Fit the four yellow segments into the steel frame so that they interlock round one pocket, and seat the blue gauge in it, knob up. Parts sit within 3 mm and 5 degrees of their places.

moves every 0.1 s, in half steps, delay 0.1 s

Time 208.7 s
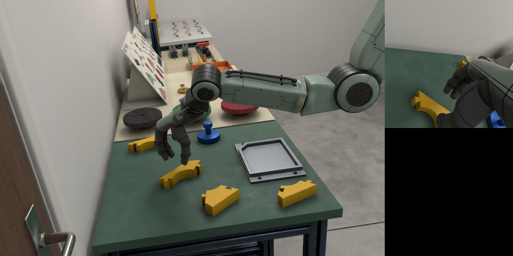C525 R473626468500600500426500568042t519526648i531587650m508586650r487548580e584579449

R493526491t500501500i500499500m500499499
R497526496t501506499i500497500m500497499r500500499
R500528500t500499500i500499500m500499500
R500522500t500501500m500499500
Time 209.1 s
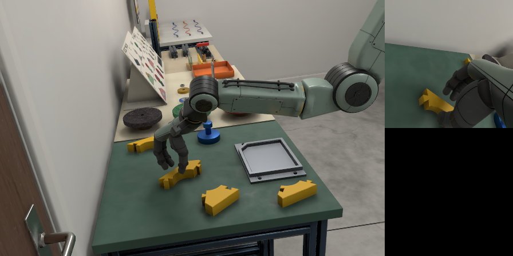C525 R471633466500600500426500568031t520532648i531582650m508581649r487548580e583579448

R500516500t500508499i500496499m500496499r500500498
Rt500499500i500499500m501500500r500500501
Rt500505499i500497499m500498499r500500499
Rt500496501i500501501m500503501r500500501
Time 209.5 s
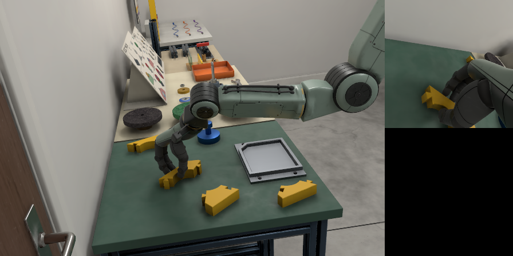C525 R471636466500600500426500568024t520535648i530580649m508578649r487548578e583579448

R500500500
Rt500498501m500500501r500500501
Rt500503500i500496500m500495500
Rt500505500i500494500
Rt500505500i500494500m500495500
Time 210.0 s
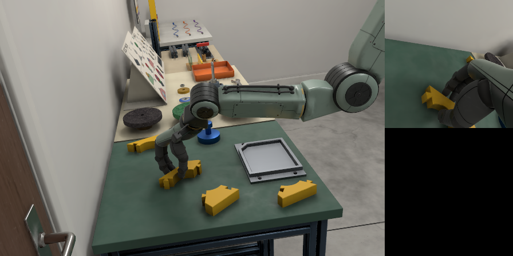C525 R471636466500600500426500568023t520535649i531577650m508576650r487548580e583579448

Rt500504500i500494500m500495500
Rt500501500i500496500m500495500
Rt501508498i499495498m500497498r500500499
Rt502518494i499492496m500494496r500500497
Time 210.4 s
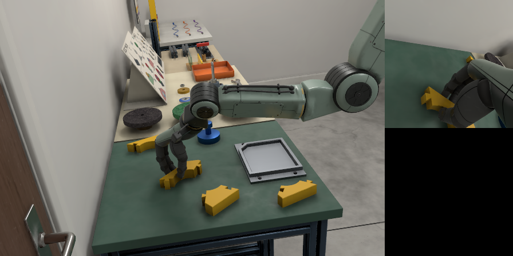C525 R471636466500600500426500568019t520536649i531573651m508573650r487548580e583579448

Rt503526491i498489496m499490495r500500496
R500490500
R500480500t502523492i498488496r500500497
R500470500i498487496m500489495r500500497
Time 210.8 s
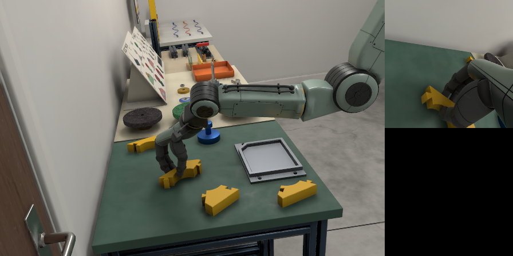C525 R471635466500600500426500568016t520539648i530574650m508574649r487548576e583579448

R500460500r500500497
R500460500r500501497
R500466500r500501497
R500480500
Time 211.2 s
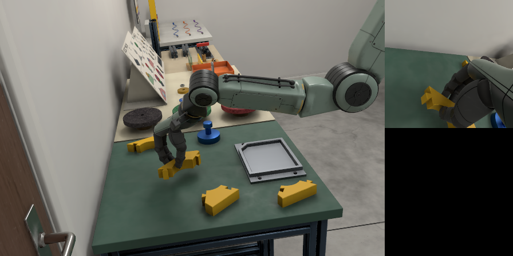C525 R472626466500600500426500568016t520538648i530573650m509574649r487549571e583579448

Rr500501497
hold
hold
R515496504500494500500r499502499
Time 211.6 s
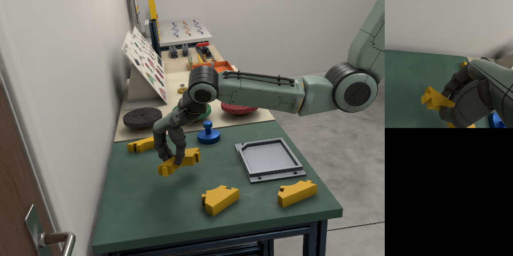C525 R471626466500600500426500568016t520538648i530573650m509574649r487550568e582579448

R533494507500486500500
R561494513500476500500
R582492520500466500500
R603496524500458498500
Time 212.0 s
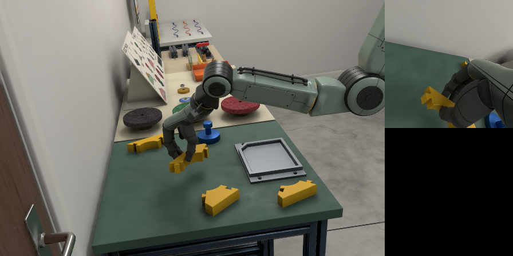C525 R481625468500600500417500556016t520538648i530573650m509574649r486552568e591582450

R615500524500452498500
R617506524500452500500
R613512525502454500500
R607516524502456498500
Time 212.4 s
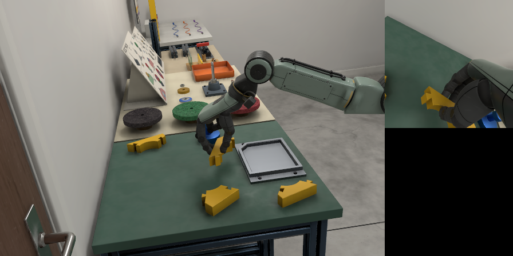C525 R506625474499600501403499524016t520538648i530573650m509574649r486552568e615588451

R596518521500460498500
R573516517500468498500
R550512510500478498500
R527508506500486498500
